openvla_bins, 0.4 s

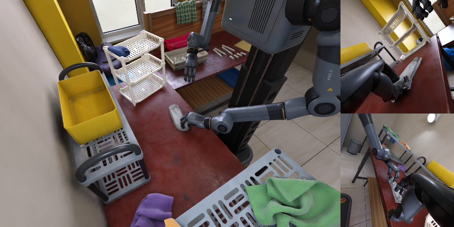R 130 -212 994, -2 83 56, -22 55 -81, 52, tips 17 13 124, 27 81 125, 6 81 125, -16 81 121. L 85 53 909, -44 41 79, 80 59 14, 4, tips 17 -35 124, 24 -56 125, 6 -54 126, -13 -48 121. Base. Camera 743, -3 -66 -75

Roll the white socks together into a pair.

128 128 128 128 128 128 138 128 128 128 128 128 128 128 128 128 128 128 128 132 136 117 128 130 131 0 128 128 128 128 128 128 128 128 128 128 128 128 128 128 128
